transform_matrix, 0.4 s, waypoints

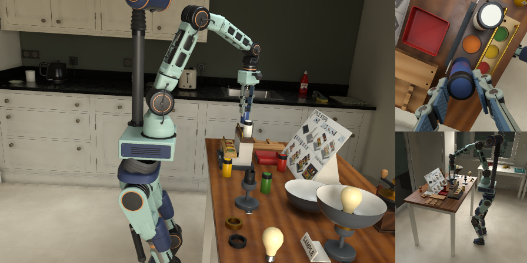R 429 239 262, 1 0 -100, -77 -64 -1, 38. Base. Camera 144 -1405 624, 3 96 -29, 100 -2 6
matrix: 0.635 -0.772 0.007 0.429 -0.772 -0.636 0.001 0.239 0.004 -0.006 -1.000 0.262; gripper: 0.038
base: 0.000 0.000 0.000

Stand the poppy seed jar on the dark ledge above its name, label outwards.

matrix: 0.635 -0.772 0.006 0.429 -0.772 -0.635 -0.004 0.239 0.007 -0.002 -1.000 0.238; gripper: 0.029
